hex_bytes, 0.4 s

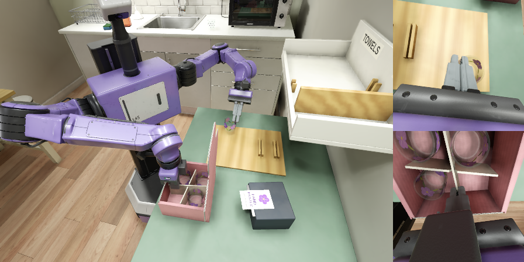R -102 572 361, 0 100 0, -8 0 -100, 2. L 138 546 651, -22 73 -65, -95 -1 32, 5. Base. Camera 1418, -4 68 73, 100 6 0

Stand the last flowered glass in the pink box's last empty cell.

8007E77FE7FA8008A0DFBB168558869EB6A758AFFF800800800
